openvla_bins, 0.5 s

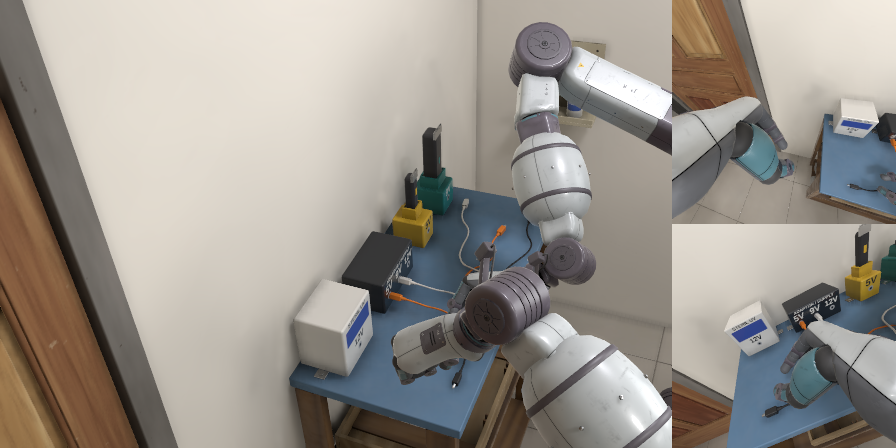R 246 211 1592, -53 85 -3, -59 -34 73, 9, tips 21 37 153, 23 79 155, 8 54 93. L 146 217 1238, 19 46 87, 96 -26 -8, 10, tips 22 -37 153, 23 -79 155, 8 -55 93. Base. Camera 1233, -10 -79 -61

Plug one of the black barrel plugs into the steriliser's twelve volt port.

142 164 115 135 86 101 20 128 128 128 128 128 128 128 128 128 128 128 128 128 128 128 21 128 128 128 128 128 128 128 128 128 128 128 128
